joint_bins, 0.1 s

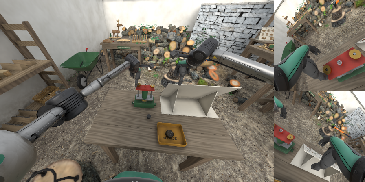R joints 86 51 -78 99 -121 74 -129, 573 -196 305, 0 0 -100, 100 -2 0, 80, tips 15 0 125, 23 94 125, 6 94 125, -10 40 66, -22 39 60. L joints 67 14 -57 66 33 -73 41, 652 56 213, -1 1 -100, -100 2 1, 84, tips 15 4 124, 24 -94 125, 6 -94 125, -10 -40 66, -22 -39 60. Torso joints 346. Base. Head 5 40. Camera 100 7 611, 74 7 -67, 9 -100 0

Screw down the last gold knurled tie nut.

128 129 128 128 128 128 128 213 128 128 128 128 128 128 128 128 128 128 128 128 128 128 128 133 118 128 110 128 134 124 213 128 128 128 128 128 128 128 128 128 128 128 128 128 128 128 128 128 128 128 128 128
